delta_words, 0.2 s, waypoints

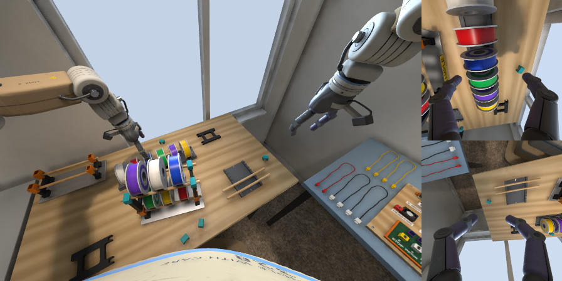R 283 292 309, 1 99 17, -97 5 -25, 52, tips 0 -34 146, 0 34 147. L -286 471 391, 8 99 15, -44 -10 89, 114, tips 0 66 146, 0 -65 146. Base. Camera 1399, 0 74 67, 100 0 0

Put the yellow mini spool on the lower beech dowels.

R right 0 tipaway 0 open 1t500500500i500500500 L right 46 down 4 away 11 tipaway 2 tipright 1 open 1t500501500i500500500 B500500500
